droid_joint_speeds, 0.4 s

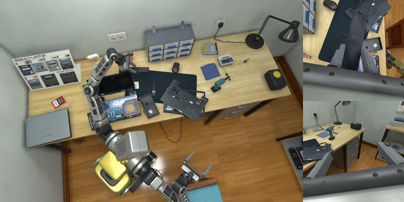R joints 6 72 68 138 -101 90 16, 321 -385 302, 99 -4 -16, 0 -96 28, 110. L joints 145 48 -107 57 -52 100 -28, 478 326 345, 39 -41 -82, -72 -69 -1, 39. Torso joints 154. Base. Camera 56 -220 1511, 26 24 -93, 68 -73 1

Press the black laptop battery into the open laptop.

[0.00, 0.00, 0.00, 0.00, 0.00, 0.00, 0.00, 0.00, 0.00, 0.00, 0.00, 0.00, 0.00, 0.00, 0.00, 1.00, 0.000, -0.109, -0.013, 0.561]
